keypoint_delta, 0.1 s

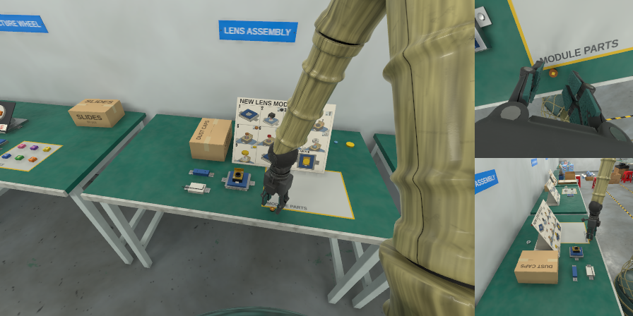R 132 619 471, 0 100 0, 77 0 -64, 46. Base. Camera 667, 0 65 76, 100 0 0

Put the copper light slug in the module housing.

R500506500504501497497501503
